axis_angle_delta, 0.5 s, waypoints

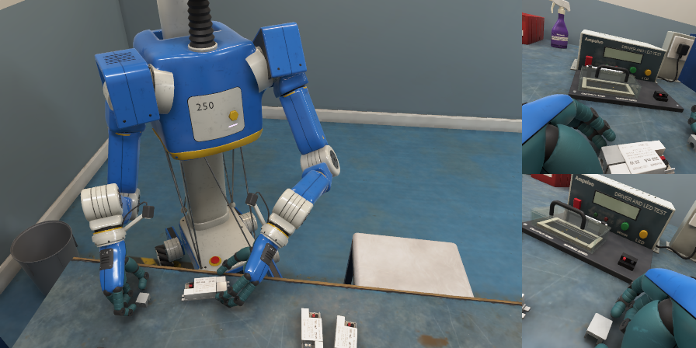R 491 -336 7, 21 31 -93, 83 -56 0, 22, tips 16 21 106, 17 72 108, 6 44 74. L 543 -167 24, -29 -74 -60, -93 36 0, 52, tips 15 -14 124, 21 -81 125, 4 -82 125. Base. Camera 1034 -311 705, -71 35 -61, 45 90 -1

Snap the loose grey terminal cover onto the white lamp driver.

right position: 0.1 0.2 -0.1; rotation: 0.65 -0.36 0.67 0.7; gripper: 0.5; thumb: 0.1 1.2 0.0; index: 0.1 -1.2 0.0; middle: 0.0 0.0 0.1
left position: 0.0 0.0 -0.1; gripper: 3.4; thumb: 0.0 -0.8 0.0; index: 0.0 1.0 0.0; middle: 0.0 1.1 0.0
base: 0.0 0.0 0.0
